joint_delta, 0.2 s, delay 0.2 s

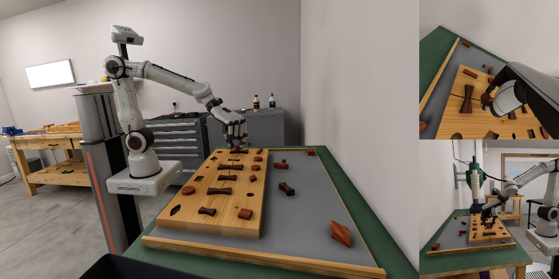R joints -12 -13 130 -48 39 49, 543 41 94, 5 -2 -100, 94 -34 6, 11, tips 22 43 177, 22 88 179, 10 64 89, -15 61 79, -31 59 73. Torso joints 394. Base. Camera 727 -876 369, -31 92 -25, 95 29 -10

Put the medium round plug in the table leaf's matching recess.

R412423561468583544489t501512496i502487497m500500500r500500500l501500500
